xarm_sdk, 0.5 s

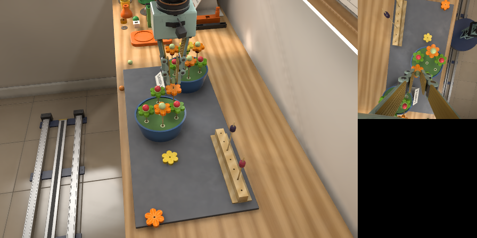R 659 460 1012, 0 1 -100, -100 0 0, 21. Camera 534 -356 1648, 12 69 -71, 99 -17 1
arm.set_servo_cartesian([659.3, 460.5, 1011.8, 179.7, 0.7, -89.8])
arm.set_gripper_position(101)

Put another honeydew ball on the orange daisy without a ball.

arm.set_servo_cartesian([660.6, 460.0, 1003.2, 179.9, -0.2, -89.7])
arm.set_gripper_position(93)
